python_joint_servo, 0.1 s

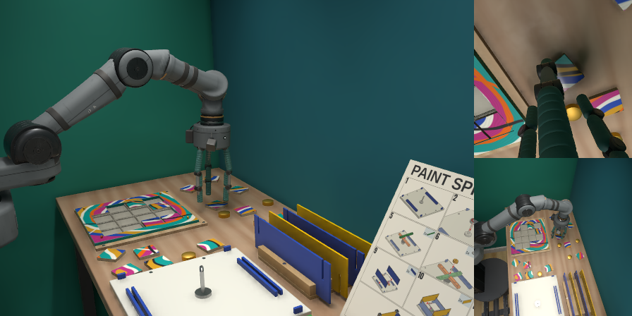R joints -2 -5 52 65 -24 80 -124, 660 50 41, -8 -2 -100, 95 31 -9, 68. Torso joints 682. Base. Camera 138 -1195 522, 42 87 -27, 89 -45 -5
arm.servo_j([-0.028, -0.083, 0.900, 1.142, -0.413, 1.402, -2.168])
arm.gripper.move(0.068)
torso.move(0.682)
base.move(0.000, 0.000, 0.000)

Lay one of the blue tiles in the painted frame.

arm.servo_j([-0.029, -0.085, 0.903, 1.147, -0.409, 1.391, -2.164])
